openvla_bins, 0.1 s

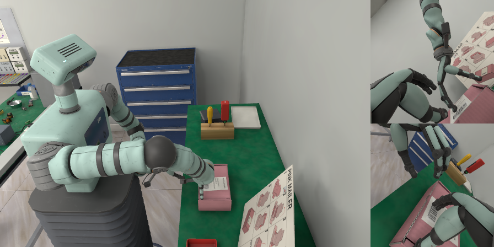R 75 274 1094, 5 87 50, 14 -50 85, 81, tips 13 -10 103, 18 89 104, 3 90 105. L 3 216 1113, 85 48 22, -52 66 55, 40, tips 12 -12 105, 18 -65 106, 4 -66 105. Base. Camera 1745, -6 -84 -55

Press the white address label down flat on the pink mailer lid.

128 130 129 128 128 128 255 128 128 128 128 128 128 128 128 128 128 128 128 128 128 128 128 128 128 128 128 128 128 128 128 128 128 128 128
